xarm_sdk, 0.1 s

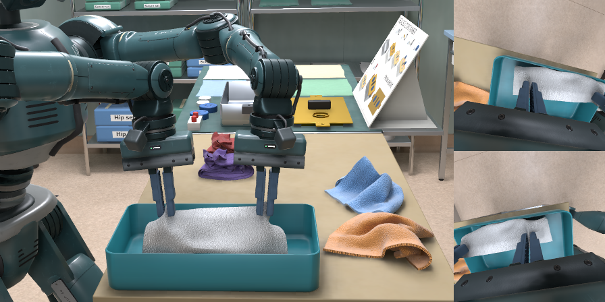R 393 -103 135, 12 -6 -99, -92 -39 -9, 5. L 541 -41 134, -4 -12 -99, -93 -36 8, 5. Base. Camera 912 -1008 576, -39 86 -32, 91 40 -3
right.set_servo_cartesian([392.7, -103.1, 134.8, -175.0, -6.1, -67.6])
right.set_gripper_position(40)
left.set_servo_cartesian([540.9, -41.2, 134.2, 175.4, -5.6, -68.4])
left.set_gripper_position(39)
base.move(0.0, 0.0, 0.0)

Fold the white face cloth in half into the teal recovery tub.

right.set_servo_cartesian([385.9, -94.8, 126.7, -175.0, -8.2, -66.6])
right.set_gripper_position(52)
left.set_servo_cartesian([534.3, -29.7, 127.2, 175.4, -7.8, -67.5])
left.set_gripper_position(54)
base.move(0.0, 0.2, 0.0)
